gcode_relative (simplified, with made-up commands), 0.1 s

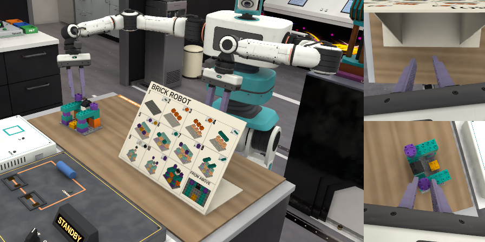R 480 -538 127, 24 33 -91, 81 -59 0, 31. L 451 70 187, 21 -2 -98, -9 -100 0, 41. Base. Camera 1528 542 748, -79 -43 -44, -51 86 6

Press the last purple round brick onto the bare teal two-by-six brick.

T1 G91 G1 X0.0 Y0.0 Z0.0 A0.0 B0.0 C0.0 S14.6
